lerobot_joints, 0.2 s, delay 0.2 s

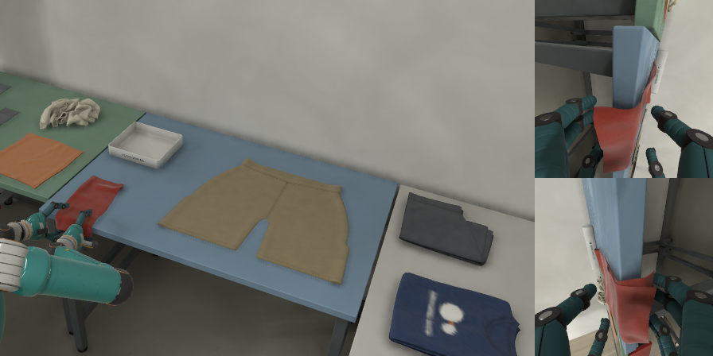R joints 47 36 -74 98 -29 -58 -81, 548 -60 795, 92 21 -33, -34 -1 -94, 74, tips 0 -46 145, 12 45 147, -12 45 146. L joints 48 31 -74 93 -29 -58 -81, 552 35 786, 92 -21 -34, 35 1 94, 74, tips 0 46 146, 12 -45 146, -12 -45 147. Torso joints 478. Base. Camera -608 -986 2093, 77 22 -60, 34 -94 9
{"right_j1.pos": 47.2, "right_j2.pos": 35.7, "right_j3.pos": -73.6, "right_j4.pos": 97.7, "right_j5.pos": -29.3, "right_j6.pos": -57.6, "right_j7.pos": -81.5, "right_grip.pos": 59, "right_thumb_x.pos": 0.0, "right_thumb_y.pos": -46.4, "right_thumb_z.pos": 145.5, "right_index_x.pos": 11.5, "right_index_y.pos": 44.9, "right_index_z.pos": 146.9, "right_middle_x.pos": -11.5, "right_middle_y.pos": 44.9, "right_middle_z.pos": 146.5, "left_j1.pos": 47.8, "left_j2.pos": 31.0, "left_j3.pos": -73.6, "left_j4.pos": 93.5, "left_j5.pos": -29.5, "left_j6.pos": -57.6, "left_j7.pos": -81.1, "left_grip.pos": 59, "left_thumb_x.pos": 0.0, "left_thumb_y.pos": 46.4, "left_thumb_z.pos": 145.5, "left_index_x.pos": 11.5, "left_index_y.pos": -45.0, "left_index_z.pos": 146.5, "left_middle_x.pos": -11.5, "left_middle_y.pos": -45.1, "left_middle_z.pos": 146.5, "t1.pos": 478.1, "forward.pos": 0.0, "left.pos": 0.0, "turn_left.pos": 0.0}

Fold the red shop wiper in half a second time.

{"right_j1.pos": 47.6, "right_j2.pos": 35.7, "right_j3.pos": -73.4, "right_j4.pos": 97.6, "right_j5.pos": -28.7, "right_j6.pos": -57.4, "right_j7.pos": -81.7, "right_grip.pos": 59, "right_thumb_x.pos": 0.0, "right_thumb_y.pos": -46.7, "right_thumb_z.pos": 145.5, "right_index_x.pos": 11.5, "right_index_y.pos": 45.3, "right_index_z.pos": 146.9, "right_middle_x.pos": -11.5, "right_middle_y.pos": 45.3, "right_middle_z.pos": 146.5, "left_j1.pos": 48.2, "left_j2.pos": 31.1, "left_j3.pos": -73.3, "left_j4.pos": 93.2, "left_j5.pos": -28.9, "left_j6.pos": -57.3, "left_j7.pos": -81.3, "left_grip.pos": 59, "left_thumb_x.pos": 0.0, "left_thumb_y.pos": 46.6, "left_thumb_z.pos": 145.5, "left_index_x.pos": 11.5, "left_index_y.pos": -45.4, "left_index_z.pos": 146.5, "left_middle_x.pos": -11.5, "left_middle_y.pos": -45.2, "left_middle_z.pos": 146.5, "t1.pos": 478.0, "forward.pos": -0.1, "left.pos": 0.1, "turn_left.pos": 0.0}
